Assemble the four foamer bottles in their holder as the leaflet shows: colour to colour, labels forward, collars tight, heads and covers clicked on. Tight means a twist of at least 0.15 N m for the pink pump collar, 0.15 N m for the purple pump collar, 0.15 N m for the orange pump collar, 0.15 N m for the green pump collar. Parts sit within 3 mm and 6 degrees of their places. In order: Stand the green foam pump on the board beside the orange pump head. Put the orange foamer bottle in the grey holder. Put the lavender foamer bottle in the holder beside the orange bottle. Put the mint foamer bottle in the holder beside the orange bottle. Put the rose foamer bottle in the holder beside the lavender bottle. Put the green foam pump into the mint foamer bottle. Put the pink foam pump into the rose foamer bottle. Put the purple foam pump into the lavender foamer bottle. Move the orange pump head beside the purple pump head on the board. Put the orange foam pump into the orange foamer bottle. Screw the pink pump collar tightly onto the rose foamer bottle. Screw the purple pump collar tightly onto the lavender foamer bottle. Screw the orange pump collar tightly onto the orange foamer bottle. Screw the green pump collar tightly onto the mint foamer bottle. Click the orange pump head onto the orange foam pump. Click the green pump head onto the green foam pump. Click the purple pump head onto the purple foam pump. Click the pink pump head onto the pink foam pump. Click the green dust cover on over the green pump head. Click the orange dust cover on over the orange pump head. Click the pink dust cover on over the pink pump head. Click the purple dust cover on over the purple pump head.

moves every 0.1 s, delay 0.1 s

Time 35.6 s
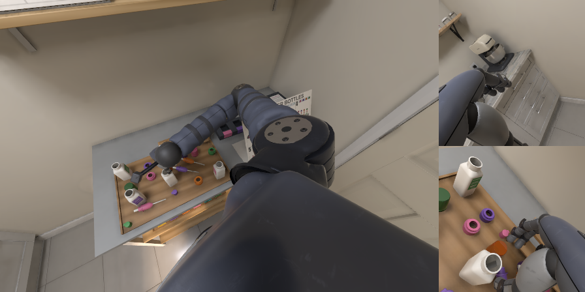C555 R440635318500600500427500568059t515511624i523585626m506585625r490540566l479539559e518579356 L359578203467594510590534474096t515512623i521394624m504394625r487393622l472396602e427529116 E446555

hold
hold
Rt500499500
hold
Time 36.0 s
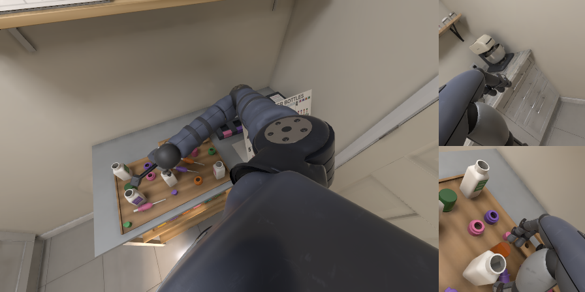C555 R440635318500600500426500568062t515508624i523586626m506586625r490541566l479539560e517579356 L359577203467594510590534474096t515512623i521394624m504394625r487393622l472396602e426529116 E446555

R499505500t500509500i500492500m500492500
R499513500t500512500i500489500m500488500
R499518500t500512500i500489500m500488500
R500519501t500510500i500488500m500488500
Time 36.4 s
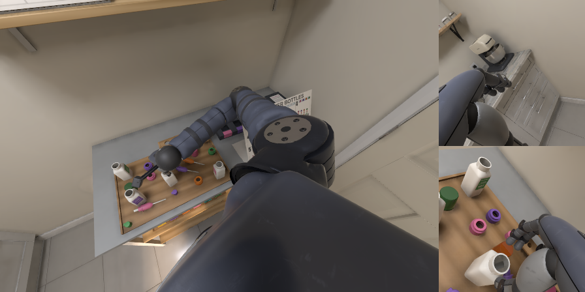C555 R439640318500600500427500568042t515518624i523576626m506575625r490541566l479539560e518581355 L359577203467594510590534474096t515512623i521394624m504394625r487393622l472396602e426529116 E446555

R500516500499500499500t500509500i500489500m500490500
R500511500t500508500i500494500m500495500
R500506500500500500500t500503500i500496500m500496500
Rt501509497i499494498m500496498r500500499l500500499
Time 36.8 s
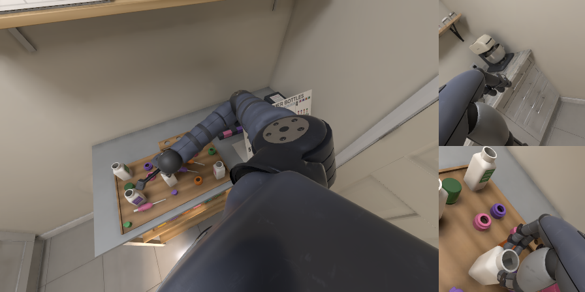C555 R439645318501600499426501568027t515525625i524568626m506567625r490541566l479539560e518583354 L359577203467594510590534474096t515512623i521394624m504394625r487393622l472396602e426529116 E446555

R500501500t502520493i499488496m500490496r500500497l500500497
Rt503524492i498487496m500489496l501500497
Rt502523493m500491496r500500497
Rt502524492i498487496m500489496r500500497l501501498
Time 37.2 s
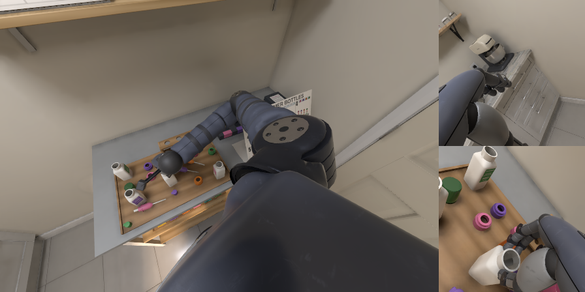C555 R439645318500600500427501568024t515526624i524566625m506565625r490540563l479539557e518583354 L359577203467594510590534474096t515512623i521394624m504394625r487393622l472396602e426529116 E446555

Rt502523493m500490496l500500498
Rt502522493r500500497l500500498
Rt502521494i498488497m500491497r500500497l500500498
Rt502520494l500501498
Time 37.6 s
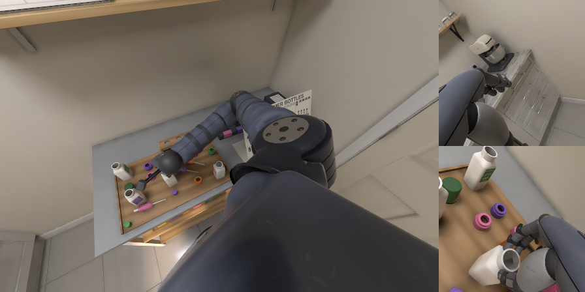C555 R439645318500600500427501568024t515526624i524566625m506565625r491540560l479540554e518583354 L359577203467594510590534474096t515512623i521394624m504394625r487393622l472396602e426529116 E446555

Rt502519494i498489497m500492497r500501497l500501498
R500492500t501518495i499490497l500501498
R500477500t501517495m500493497
R505466505500503500500t501516496m500493498r499501499l500501499e502483508
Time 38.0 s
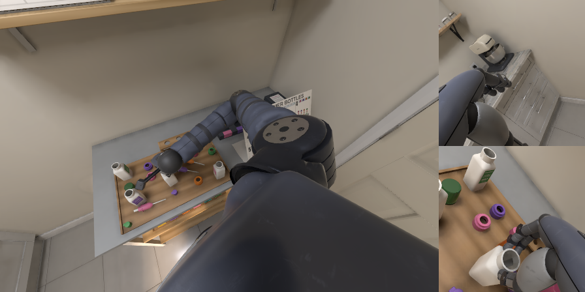C555 R439641318500600500427501568024t515526624i524566625m506565625r491541557l478541552e518582355 L359577203467594510590534474096t515512623i521394624m504394625r487393622l472396602e426529116 E446555

R514461513500508499500e508479509
R523467523500513499500i498491498r499501499e520481509
R532480531500517499500r500501499e530483507
R538491535499518498500t502515496m500494498
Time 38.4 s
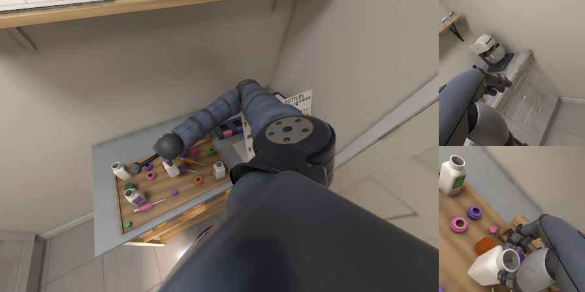C555 R449627327501600499440501580025t515526624i524566626m506565625r490542556l478542551e526573359 L359577203467594510590534474096t515512623i521394624m504394625r487393622l472396602e427529116 E446555

R539497536499518498500
R538500536500519498500t501514497i499492498
R538500536500519498500t501513497
R538500536499518498500m499495498
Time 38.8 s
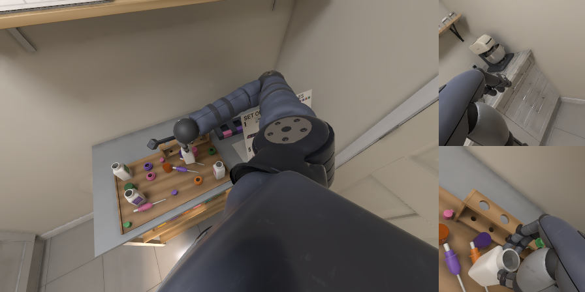C555 R464627341503600498462503592025t516526624i524566626m507565625r490543556l478542551e540569358 L359577203467594510590534474096t515512623i521394624m504394625r487393622l472396602e426529116 E446555

R538500537499518499500
R538500537499519499500
R539499537499519498500m500495498
R538500536499518498500
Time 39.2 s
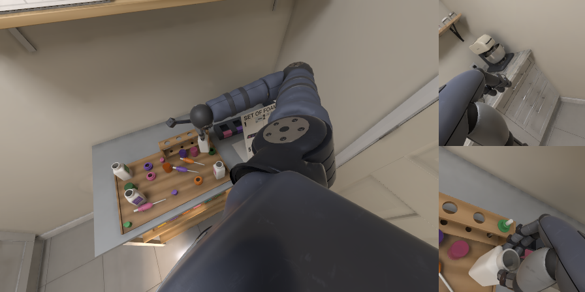C555 R483626359504600494493506600025t516526624i524566626m506565625r490543556l478542551e560559355 L359577203467594510590534474096t515512623i521394624m504394625r487393622l472396602e426529116 E446555

R538500536499518499500
R538500536499518499500
R538500536499518499500
R539500537499519499500
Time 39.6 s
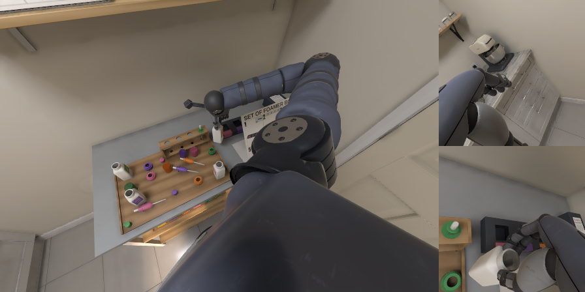C555 R500627375503600492521508598025t516525624i524566626m506565625r490543556l478542551e570551350 L359577203467594510590534474096t515512623i521394624m504394625r487393622l472396602e426529116 E446555

R539499537499519499500
R538499536499518499500
R538500536499518499500
R538500536499518500500
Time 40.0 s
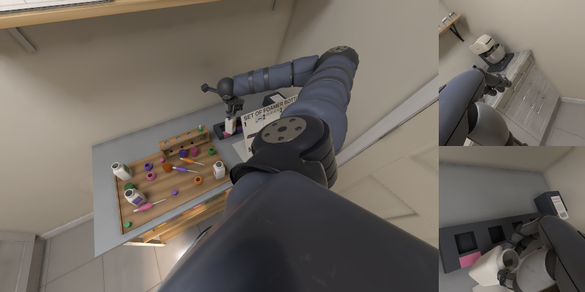C555 R517627391502599489547509588025t516525624i524566626m506565625r490543556l478542551e575547347 L359577203467594510590534474096t515512623i521394624m504394625r487393622l472396602e426529116 E446555

R539500537499518500500
R539500537499518499500
R539500536499519499500
R538502536499519500500
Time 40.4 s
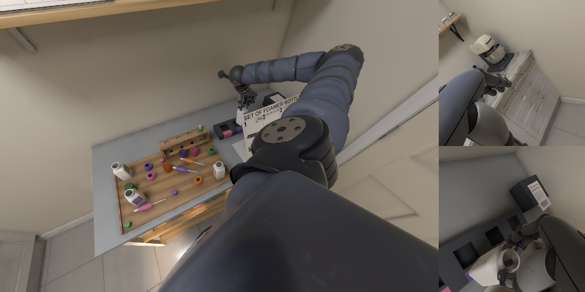C555 R534627407498599486570511570025t516525624i524566626m506565625r490543556l478542551e575547347 L359577203467594510590534474096t515512623i521394624m504394625r487393622l472396602e426529116 E446555

R537504536499518500500
R531511530500515500500
R522521520500510500500
R512520510500506499500
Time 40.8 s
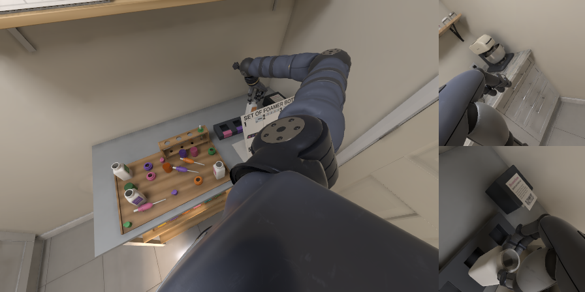C555 R548632420494599485584513553025t516525624i524566626m506565625r490543556l478542551e570551350 L359577203467594510590534474096t515512623i521394624m504394625r487393622l472396602e426529116 E446555

R504510503
hold
R500499499
hold
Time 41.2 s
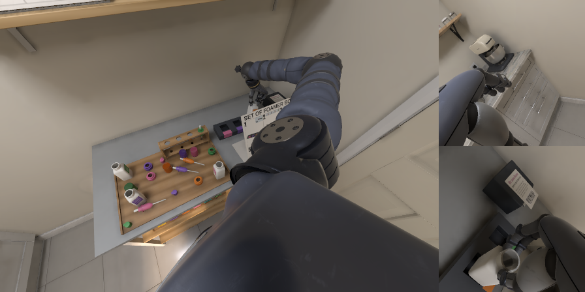C555 R549635420495599486585512551025t516525624i524566626m506565625r490543556l478542551e569553351 L359577203467594510590534474096t515512623i521394624m504394625r487393622l472396602e426529116 E446555

hold
R499503501501498500500
R499506501502496501500
R499506500501496501500
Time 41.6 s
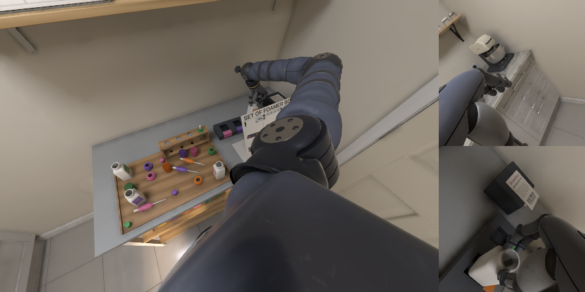C555 R548636421494599487584512554025t516525624i524566626m506565625r490543556l478542551e570553350 L359577203467594510590534474096t515512623i521394624m504394625r487393622l472396602e426529116 E446555

R500505500i498491497
R500504500
R500502501
R501501503t501515496
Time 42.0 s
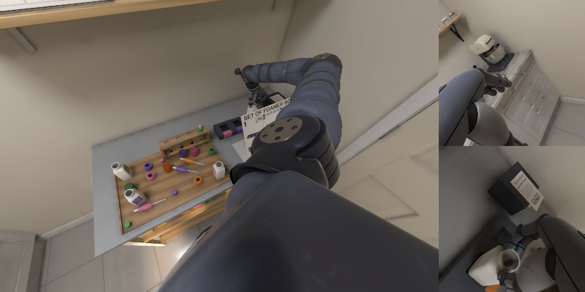C555 R548638421495599487583512555025t516525624i524565625m506565625r490543556l478542551e569553350 L359577203467594510590534474096t515512623i521394624m504394625r487393622l472396602e426529116 E446555

R502501505t501516496i498491497m500494498
R501501504i498490497
R500501501501500499500
R500503499502500499500t502517496
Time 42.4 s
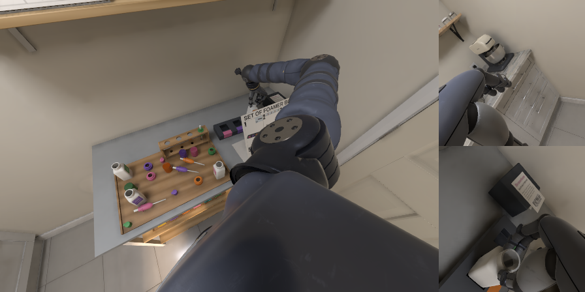C555 R549638422495599487583511555025t515526624i523566625m506565625r490543556l478542551e568554351 L359577203467594510590534474096t515512623i521394624m504394625r487393622l472396602e426529116 E446555

R499505497503500499500
hold
R500501499
hold
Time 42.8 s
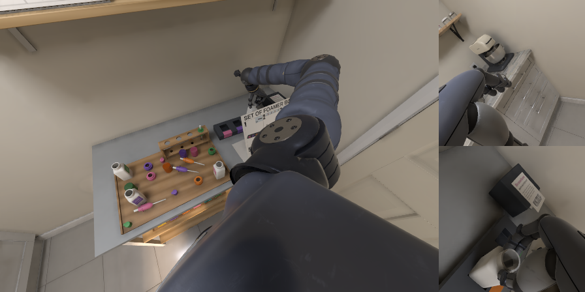C555 R548640422495599490583509555025t515526624i523566625m506565625r490543556l478542551e569554351 L359577203467594510590534474096t515512623i521394624m504394625r487393622l472396602e426529116 E446555

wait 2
R501500500t502516496
hold
R501500501
R501500501
